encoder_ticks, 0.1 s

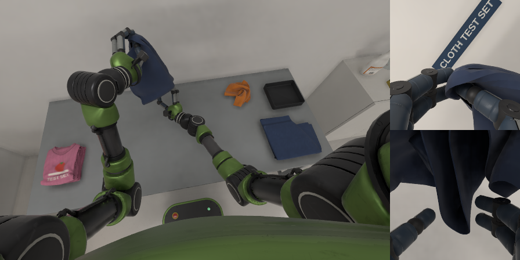R joints -19 8 68 108 -28 -74, 662 36 347, 84 30 44, -7 -76 65, 46, tips 0 -32 145, 12 32 146, -12 32 146. L joints -11 12 139 20 -92 27, 609 86 659, 98 -17 7, -4 -54 -84, 0, tips 0 6 142, 12 -9 145, -12 -9 144. Torso joints 842. Base. Camera 96 -11 1027, 43 -8 -90, -18 -98 0
1828,2135,2820,3278,1728,1201,46,0,-32,145,12,32,146,-12,32,146,1927,2181,3630,2271,1003,2354,0,0,6,142,12,-9,145,-12,-9,144,842,0,0,2048

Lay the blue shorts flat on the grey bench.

1828,2152,2809,3264,1729,1218,42,0,-30,146,12,30,146,-12,30,146,1927,2181,3630,2272,1003,2353,0,0,-12,131,12,7,137,-12,8,136,842,0,0,2048
